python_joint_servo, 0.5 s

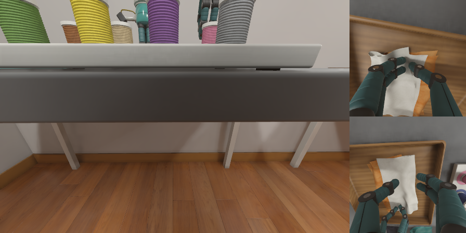R joints 137 51 -70 81 -79 104 61, 578 -82 98, 5 -1 -100, -100 -2 -5, 36, tips 0 -27 145, 12 26 146, -12 26 146. L joints 131 46 -74 64 -81 100 56, 630 93 25, -5 -1 -100, 99 12 -5, 5, tips 0 10 146, 12 -12 147, -12 -11 147. Torso joints 242. Base. Head 0 23. Camera 176 0 3, 92 0 -39, 0 -100 0
right.servo_j([2.392, 0.897, -1.224, 1.410, -1.379, 1.823, 1.057])
right.gripper.move(0.036)
right.move_thumb(0.000, -0.027, 0.145)
right.move_index(0.012, 0.026, 0.146)
right.move_middle(-0.012, 0.026, 0.146)
left.servo_j([2.292, 0.797, -1.294, 1.124, -1.408, 1.753, 0.978])
left.gripper.move(0.005)
left.move_thumb(0.000, 0.010, 0.146)
left.move_index(0.012, -0.012, 0.147)
left.move_middle(-0.012, -0.011, 0.147)
torso.move(0.242)
base.move(0.000, 0.000, 0.000)
head.move(0.002, 0.400)

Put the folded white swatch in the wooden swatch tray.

right.gripper.move(0.037)
right.move_thumb(0.000, -0.028, 0.145)
right.move_index(0.012, 0.027, 0.146)
left.servo_j([2.288, 0.810, -1.291, 1.155, -1.404, 1.752, 0.997])
left.gripper.move(0.000)
left.move_thumb(0.000, 0.001, 0.146)
left.move_index(0.012, -0.003, 0.147)
left.move_middle(-0.012, -0.002, 0.147)
